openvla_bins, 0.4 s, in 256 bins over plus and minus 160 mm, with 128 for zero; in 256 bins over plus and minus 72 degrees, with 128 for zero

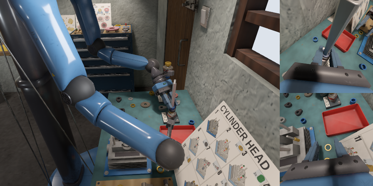R 86 216 656, 5 26 96, 100 1 -5, 50. L 157 59 836, 42 88 -20, -85 30 -44, 25. Base. Camera 589, -2 -84 -54

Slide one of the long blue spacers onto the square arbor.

128 128 128 128 128 128 137 127 128 128 128 128 128 174 128 128 128
